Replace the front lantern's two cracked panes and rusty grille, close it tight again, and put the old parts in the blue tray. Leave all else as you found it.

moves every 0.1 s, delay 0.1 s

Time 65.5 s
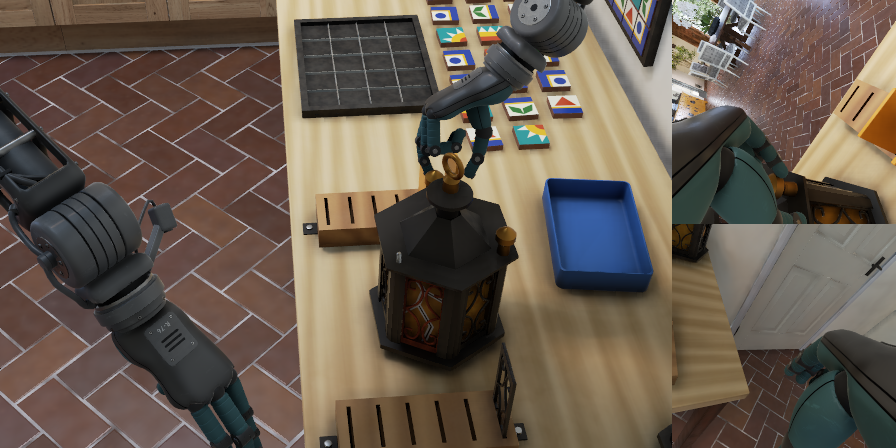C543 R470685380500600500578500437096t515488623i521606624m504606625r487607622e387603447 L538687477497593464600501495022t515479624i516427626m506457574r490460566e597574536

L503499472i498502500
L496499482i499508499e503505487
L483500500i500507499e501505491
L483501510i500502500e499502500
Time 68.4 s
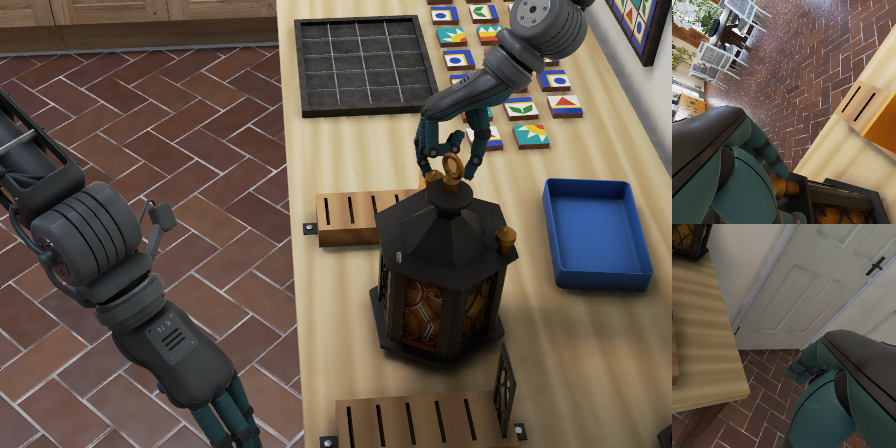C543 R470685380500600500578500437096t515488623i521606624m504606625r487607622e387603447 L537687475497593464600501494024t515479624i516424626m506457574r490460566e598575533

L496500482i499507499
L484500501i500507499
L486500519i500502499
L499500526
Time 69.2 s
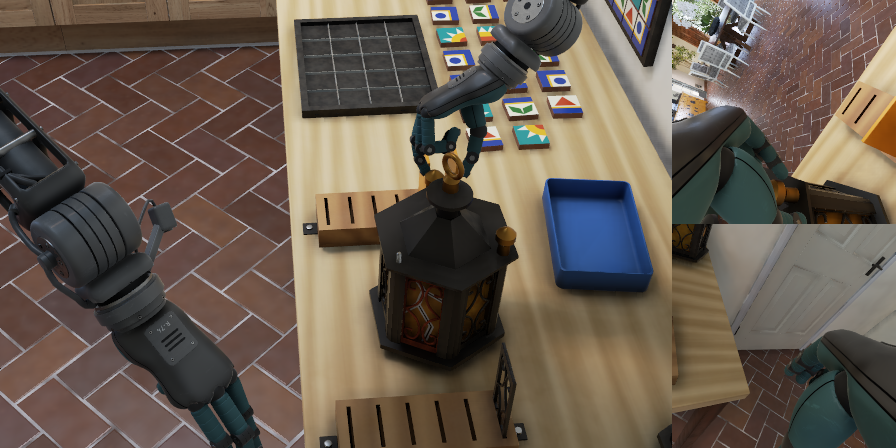C543 R470685379500600500578500437096t515488623i521606624m504606625r487607622e387603447 L538687477498593463600500495022t515479624i515428625m506457574r490460566e598573536

L499500476
L502500471
L496500481i498507500
L484500500i500507500
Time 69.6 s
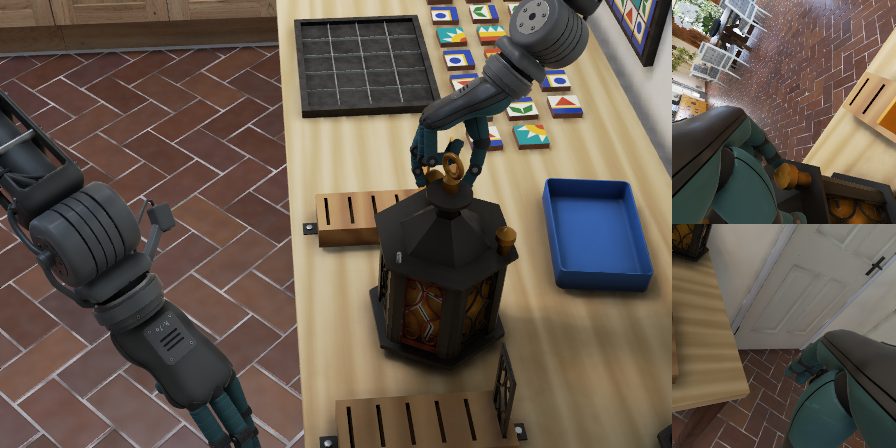C543 R469685379500600500578500437096t515488623i521606624m504606625r487607622e387603447 L537687470497593463600501494024t515479624i515423626m506457574r490460566e599575531

L486500518i500502500
L499500527
L513500522i500499500
L518500507
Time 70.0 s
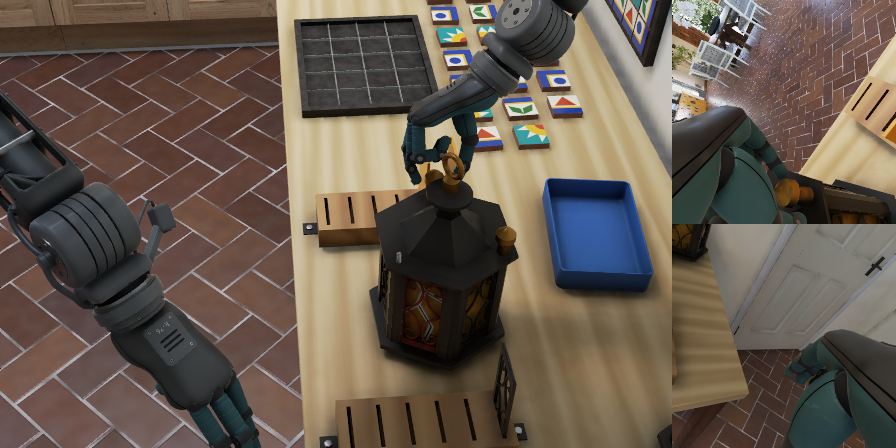C543 R470685379500600500578500437096t515488623i521606624m504606625r487607622e387603447 L534687475498593463600500495021t515479624i515428625m506457574r490460566e598574533

L510500492
L499500484
L499499476e504506483
L503499472i499503499e505505482
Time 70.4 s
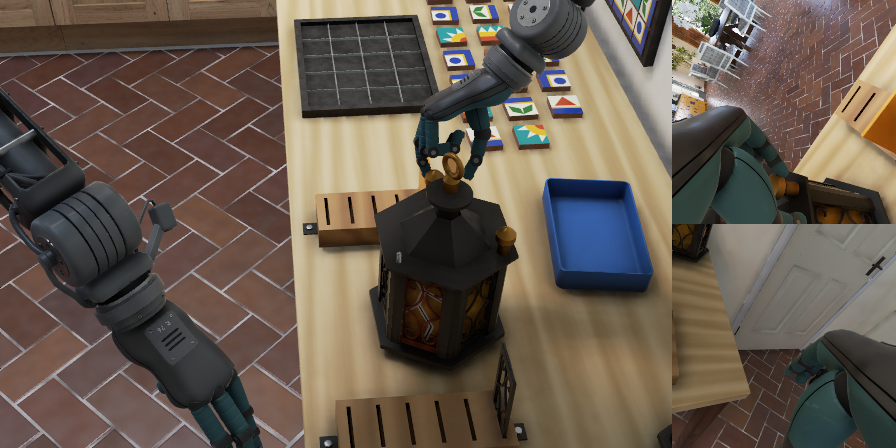C543 R470685380500600500578500437096t515488623i521606624m504606625r487607622e387603447 L537687475497593464600501494024t515479624i516423626m506457574r490460566e599574532

L496500483i499508499
L484501501i500508499
L486500518i500501500
L499499526
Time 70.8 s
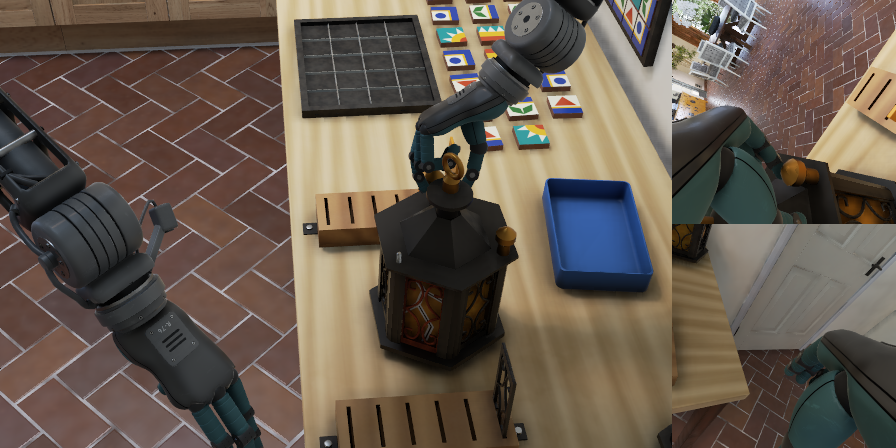C543 R470685379500600500578500437096t515488623i521606624m504606625r487607622e387603447 L534687470498593463600500495021t515479624i515429625m506457574r490460566e599576529

L513500522
L518500507i500499500
L510500492
L499500484
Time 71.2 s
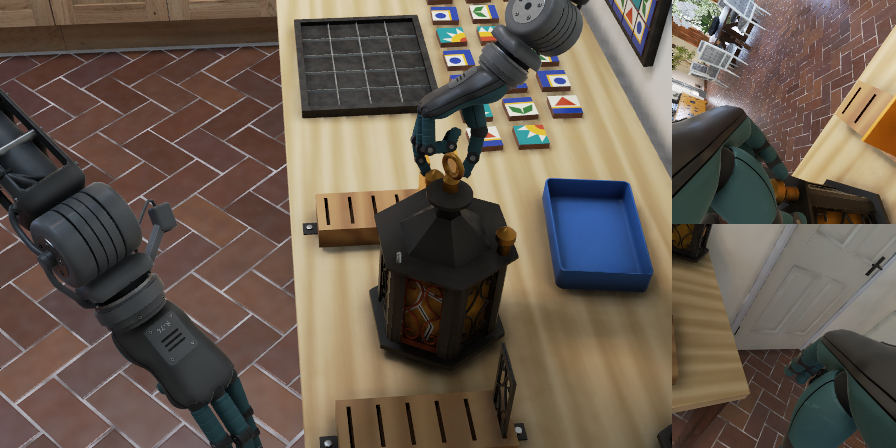C543 R470685379500600500578500437096t515488623i521606624m504606625r487607622e387603447 L538687477498593463600500495022t515479624i515428625m506457574r490460566e598572535

L499500476
L503500472i499502500
L496500482i499508500e503504485
L484500501i500508500e502503490
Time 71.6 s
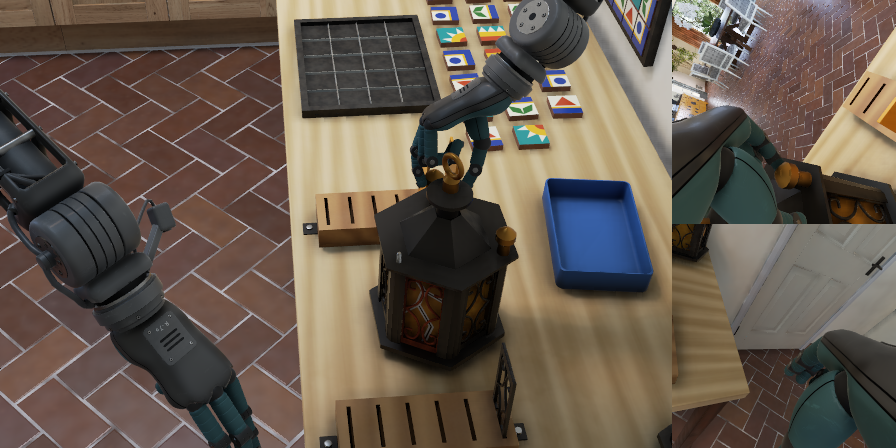C543 R470685379500600500578500437096t515488623i521606624m504606625r487607622e387603447 L538687469498593463600500495023t515479624i515425625m506457574r490460566e599575529

L486500518i500503500e499498504
L499500527i500499500
L513500522
L518500507
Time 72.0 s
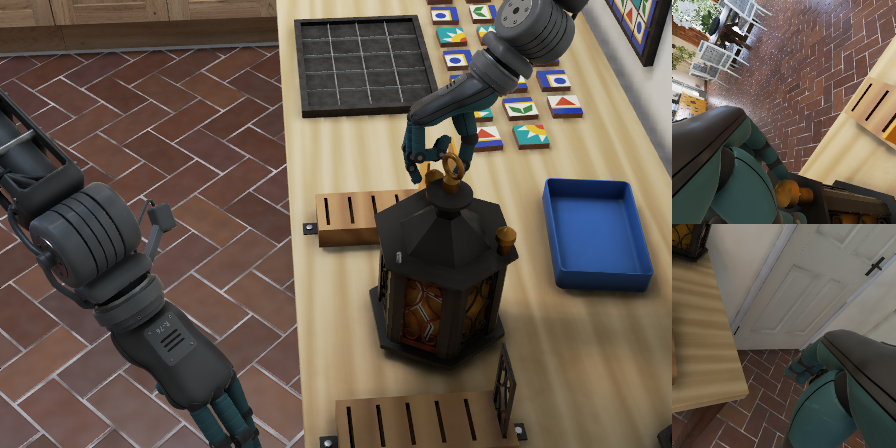C543 R470685379500600500578500437096t515488623i521606624m504606625r487607622e387603447 L534687477498593463600500495021t515479624i515428626m506457574r490460566e599573534

L510500492
L499500484
L499499476
L503499472i499502500
